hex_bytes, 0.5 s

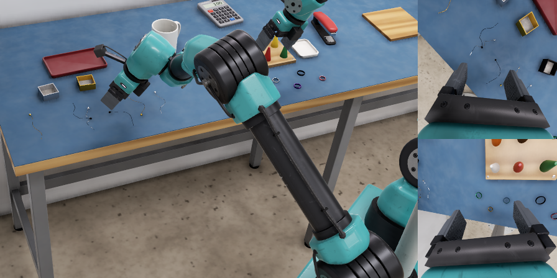R 285 1027 1600, -36 93 8, 79 26 56, 94. L -139 1058 1354, -47 86 20, 39 -1 92, 73. Camera 1162, 6 66 75, 100 -9 0

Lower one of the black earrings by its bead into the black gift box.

7FF80080080080080000088E8FCA80800800800C00
